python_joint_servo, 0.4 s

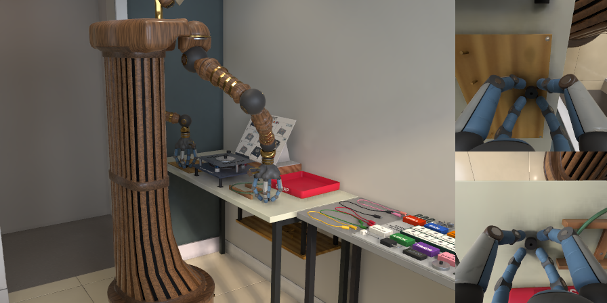R joints 93 73 -138 114 49 -58 1, 358 -465 20, -1 0 -100, 78 63 0, 39, tips 0 -30 178, 30 1 178, 0 29 178, -29 0 178. L joints 93 56 -133 119 39 -77 85, 388 330 27, -1 0 -100, -78 -63 1, 40, tips 0 30 178, 29 1 178, 0 -30 178, -29 0 178. Torso joints 551. Base. Camera -1232 -2184 789, 60 77 -22, 79 -61 0
right.servo_j([1.629, 1.270, -2.415, 1.986, 0.854, -1.009, 0.024])
right.gripper.move(0.039)
right.move_thumb(0.000, -0.030, 0.178)
right.move_index(0.030, 0.001, 0.178)
right.move_middle(0.000, 0.029, 0.178)
right.move_ring(-0.029, 0.000, 0.178)
left.servo_j([1.620, 0.971, -2.314, 2.070, 0.677, -1.352, 1.478])
left.gripper.move(0.040)
left.move_thumb(0.000, 0.030, 0.178)
left.move_index(0.029, 0.001, 0.178)
left.move_middle(0.000, -0.030, 0.178)
left.move_ring(-0.029, 0.000, 0.178)
torso.move(0.551)
base.move(0.000, 0.000, 0.000)

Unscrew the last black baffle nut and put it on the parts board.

right.servo_j([1.631, 1.272, -2.414, 1.988, 0.855, -1.009, 0.023])
right.gripper.move(0.041)
right.move_thumb(0.000, -0.030, 0.179)
right.move_index(0.028, 0.000, 0.179)
left.servo_j([1.620, 0.973, -2.313, 2.073, 0.679, -1.354, 1.479])
left.gripper.move(0.044)
left.move_thumb(0.000, 0.031, 0.179)
left.move_index(0.032, 0.000, 0.179)
left.move_middle(0.000, -0.032, 0.179)
left.move_ring(-0.031, 0.000, 0.179)
